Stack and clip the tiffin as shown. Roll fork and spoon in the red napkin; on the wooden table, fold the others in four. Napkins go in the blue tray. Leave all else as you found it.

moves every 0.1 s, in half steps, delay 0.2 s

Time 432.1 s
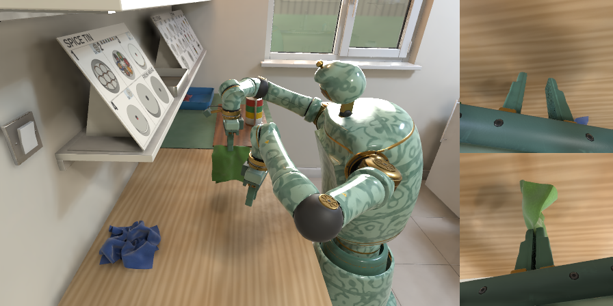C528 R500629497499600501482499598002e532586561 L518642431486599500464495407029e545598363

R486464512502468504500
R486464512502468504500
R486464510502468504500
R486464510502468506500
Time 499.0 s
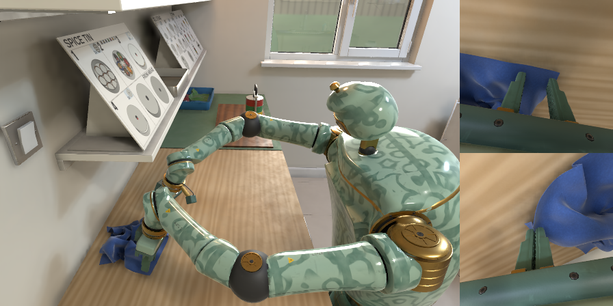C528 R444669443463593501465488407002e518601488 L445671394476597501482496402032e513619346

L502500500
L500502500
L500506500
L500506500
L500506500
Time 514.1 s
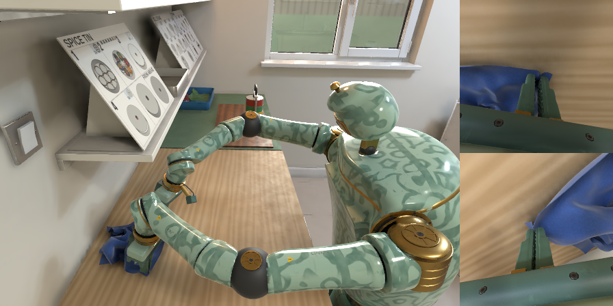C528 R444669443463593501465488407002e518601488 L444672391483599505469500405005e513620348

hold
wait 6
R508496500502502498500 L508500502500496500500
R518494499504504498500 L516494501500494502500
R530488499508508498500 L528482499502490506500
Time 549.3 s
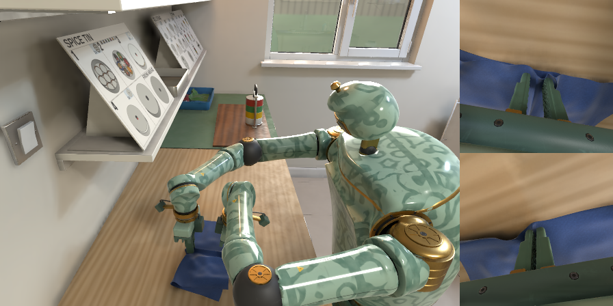C528 R474673410505600500515500599003e516617467 L500672406486599502485500401020e515614333

hold
hold
L502502498
L502502498500500498506
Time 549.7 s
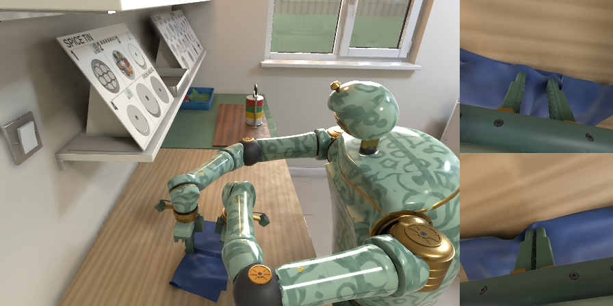C528 R474673410505600500515500599003e516617467 L500672406486599502485500401031e515614333

hold
hold
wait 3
L500504498500500500503
hold
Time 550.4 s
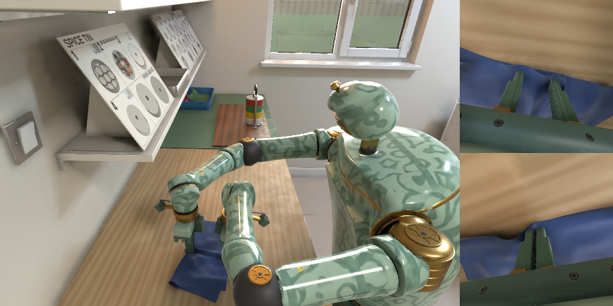C528 R474673410505600500515500599003e516617467 L500672406486599502485500401037e515614333

hold
L502504498500500500497
hold
hold
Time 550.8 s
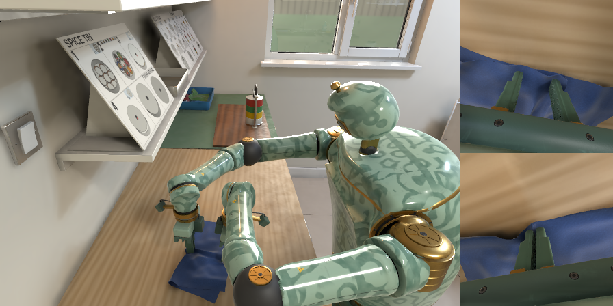C528 R474673410505600500515500599003e516617467 L500672405486599502485500401037e515614333

R500504502 L502500500
L502498500
R500502500 L504492500
R500500500498502500500 L506486500498500498504
R500498500 L508480500
R502496502 L512476499500500500503
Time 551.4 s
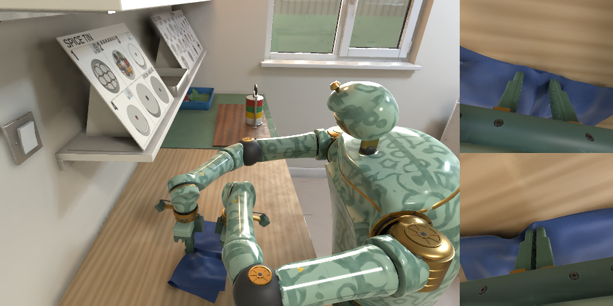C528 R474673410505600499515500599003e516617467 L500670405486599502485500401039e515613333

R502494500 L518472497
R502494500 L522472495
R502494500 L522474495
L518478495
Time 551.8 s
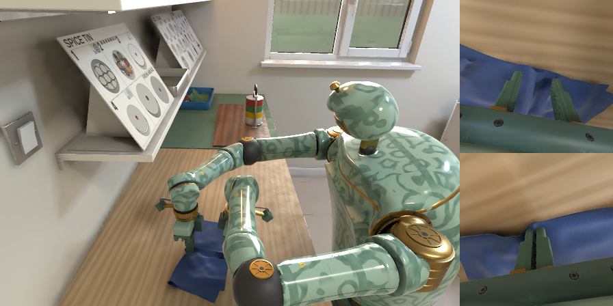C528 R474673410505600499516500599003e516616467 L503666405486599502485500401042e515608332

R500496500 L514484497500500498503
L510490498
L506494500
hold
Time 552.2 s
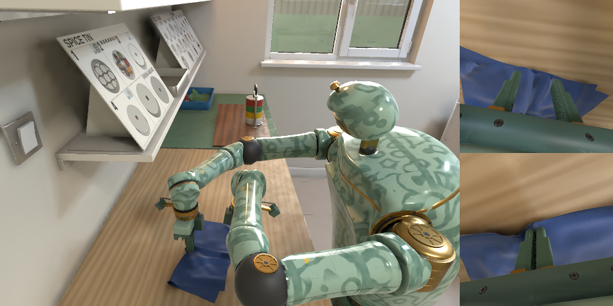C528 R474672411505600499516500599003e516616468 L506662404487599502485500401045e515605331

hold
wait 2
R502496500
R502492500
R502488500500500498500
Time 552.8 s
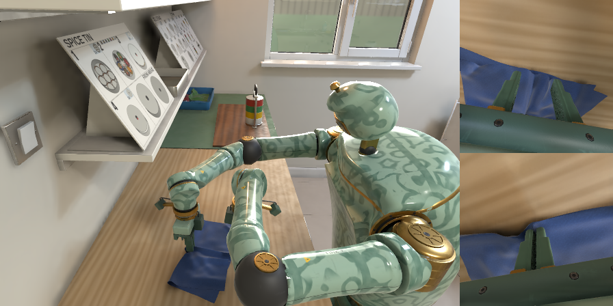C528 R474672411505600499515500599003e516616468 L506661404487599502485500401045e515605331

R504484500
R504478498
R504474500
R506474500
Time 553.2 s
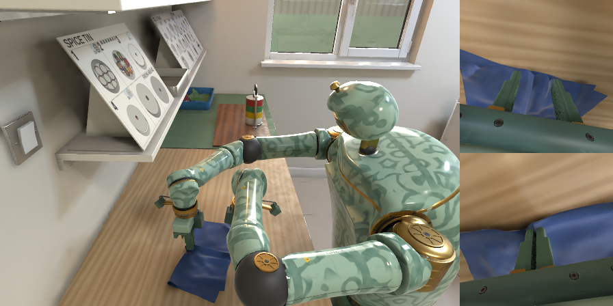C528 R474669410506600499515500599003e516614467 L506661404487599502485500401045e515605331

R506474500500500498500
R504476498
R504480498
R502486500
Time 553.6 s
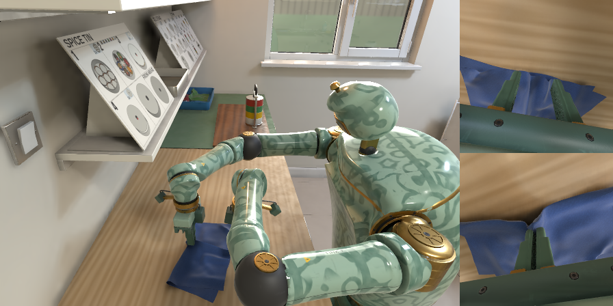C528 R475664410507600499516500599003e516610467 L506661404487599502485500401045e515605331

R502490502
R502494500
hold
hold
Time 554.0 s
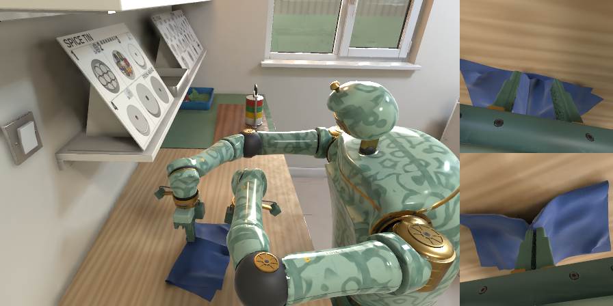C528 R475661410507600499516500599003e516609468 L506661404487599502485500401045e515605331

hold
L496504500500500504497
L492508502500500506493
L486516503500502510500
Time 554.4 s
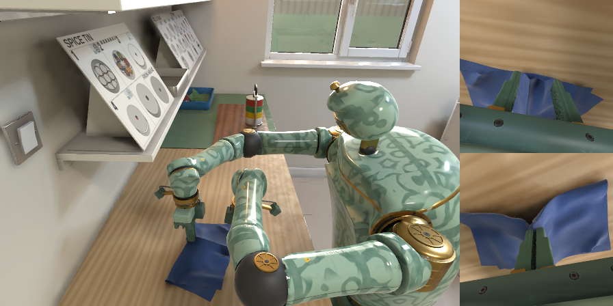C528 R475661410507600499515500599003e516609467 L506662404485599502485500401038e515605331

L480522505503502514500
L478526505503502516500
L478522505503502516497
L482520505503502516500
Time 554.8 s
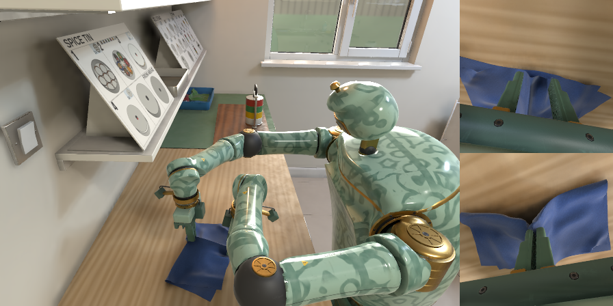C528 R475661410507600499515500599003e516609467 L502666405477597503484499401038e515609331

L484516505503500514500
L488512503502500510500
L492508502502500508500e502518496
Le500514498
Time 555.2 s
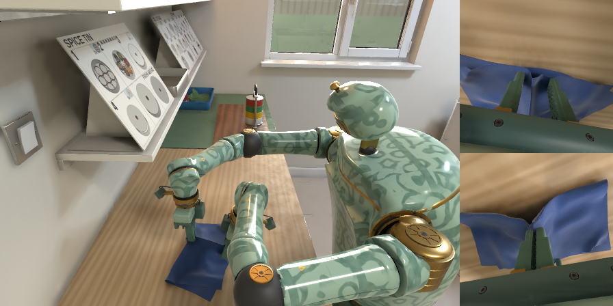C528 R475661410507600499515500599003e516609467 L498670406468595505483499401035e515613332

L500500500
hold
L500498500500500500492
hold
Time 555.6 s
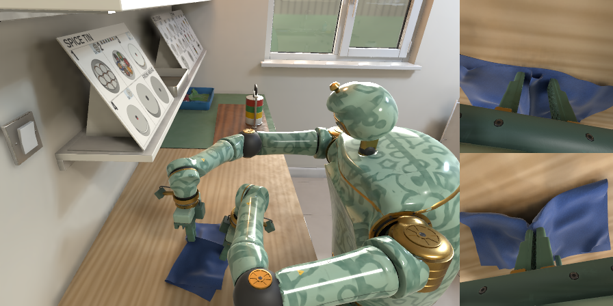C528 R475661410507600499516500599003e516609468 L498671406467594505483500401034e515614331

hold
L502498500500500500497
L502498500
hold
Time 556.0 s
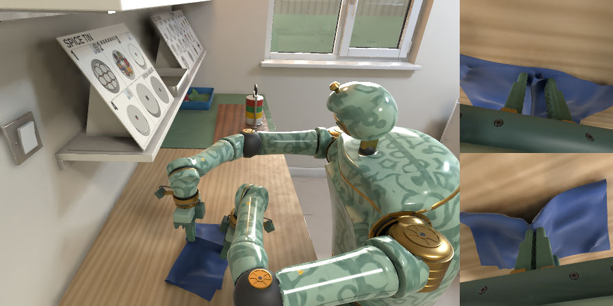C528 R475661410507600499516500599003e516609468 L498671406467594505483500401024e515614331

L500500500500500500495
hold
hold
hold
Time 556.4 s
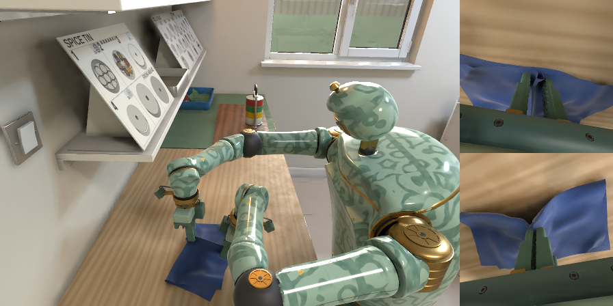C528 R475661410507600499515500599003e516609468 L498671406467594505483500401019e515614331

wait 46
L502498500500500500491
hold
L500498500
hold
hold
L502500500500500500495
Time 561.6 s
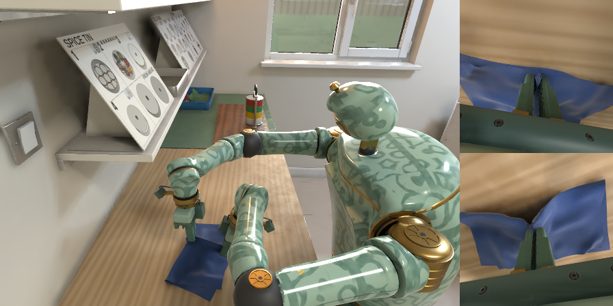C528 R475661410507600499515500599003e516609468 L497670406467594505483500401009e515614331

hold
hold
hold
L500498500
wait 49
L500500500
hold
hold
L498498502500500502500
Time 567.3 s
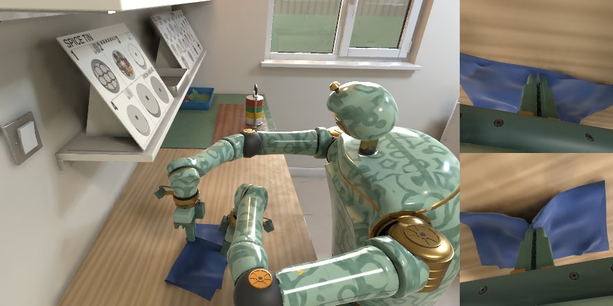C528 R475661410507600499515500599003e516609468 L497671406467594505483500401002e515614331

L494496502500500504500
L488494503500500504500
L484492503502500506500
L484492503502500506500
L484494503500500506500
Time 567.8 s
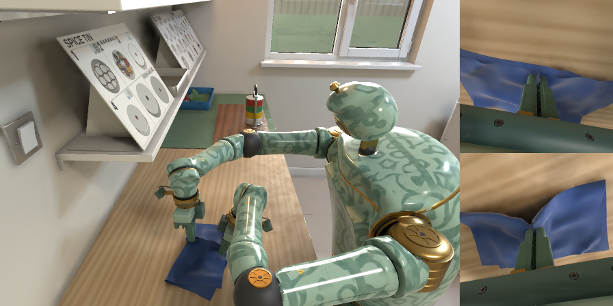C528 R475661410507600499515500599003e516609468 L495670407464593506483500401002e515614331

L486496503500500506500
L492498502
L496498500
L500498500500500502500
